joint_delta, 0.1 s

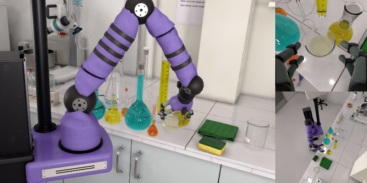R joints 11 26 -1 122 56 54 -48, 476 79 94, 9 66 -74, 99 -14 -1, 86, tips 18 -52 147, 18 51 147, -18 51 147, -18 -51 147. Torso joints 572. Camera -87 -985 601, 32 89 -33, 94 -33 5

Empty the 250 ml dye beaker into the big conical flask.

R490519515510531467479501t500499500i500500500m500500500r500500500
